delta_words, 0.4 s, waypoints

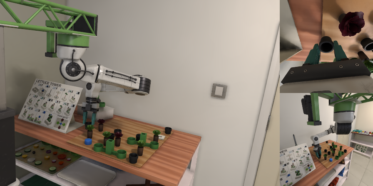R -269 494 1276, -3 98 -17, 99 1 -16, 44. Base. Camera 570, 2 21 98, 100 -10 0

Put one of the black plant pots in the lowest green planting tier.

R left 23 up 162 away 25 ccw 19 close 2 B500500500
